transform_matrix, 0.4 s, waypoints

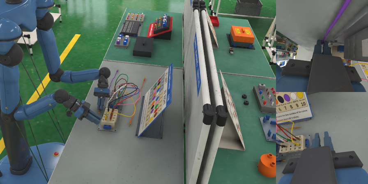R 486 -207 147, 82 0 -58, 0 -100 -1, 15. L 441 58 22, 1 -69 -72, 100 -1 2, 9. Base. Camera 775 -1436 1189, -6 83 -56, 99 11 6
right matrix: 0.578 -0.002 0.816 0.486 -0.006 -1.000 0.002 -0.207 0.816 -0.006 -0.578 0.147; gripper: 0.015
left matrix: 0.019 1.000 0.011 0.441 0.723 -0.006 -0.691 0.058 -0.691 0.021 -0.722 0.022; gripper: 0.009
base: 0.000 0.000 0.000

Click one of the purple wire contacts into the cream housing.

right matrix: 0.578 -0.002 0.816 0.486 -0.007 -1.000 0.002 -0.208 0.816 -0.006 -0.578 0.147
left matrix: 0.275 0.941 0.198 0.442 0.863 -0.151 -0.482 0.045 -0.423 0.303 -0.854 0.077; gripper: 0.000
